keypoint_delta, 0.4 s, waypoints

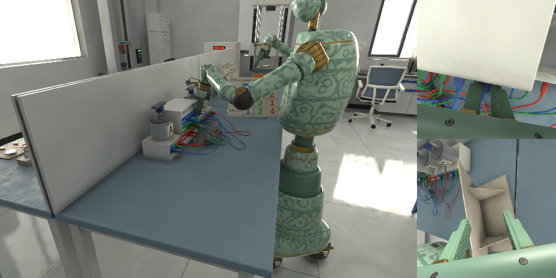R 337 186 1755, -51 75 -42, 1 49 87, 50. L -51 365 1197, -25 96 8, 30 0 95, 14. Base. Camera 499, 0 40 92, 100 -1 0

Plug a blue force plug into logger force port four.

R500500500 L502499500502501510496501491 B500500500
